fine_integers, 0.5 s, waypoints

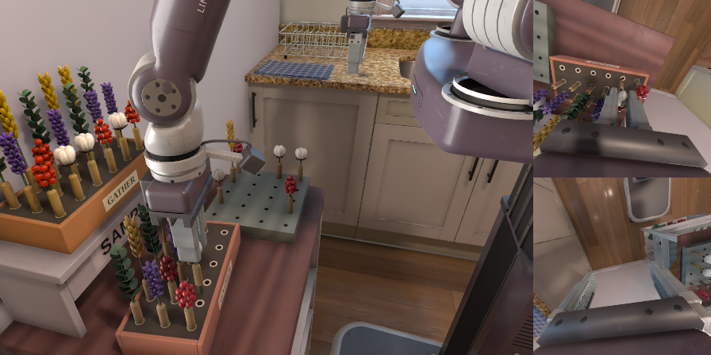R 285 -299 248, 0 0 -100, 0 100 0, 94. L 412 378 166, -1 -1 -100, -19 98 0, 19. Base. Camera 196 694 511, 27 -80 -54, -95 -32 -1
28473,-29902,24779,1,-31399,-9,9400,41234,37760,16576,2928,-31164,63,1911,0,0,0

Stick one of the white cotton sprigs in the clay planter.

28486,-29946,24764,2,-31408,-5,9400,41395,38200,15773,2931,-31181,-41,1666,-18,21,1
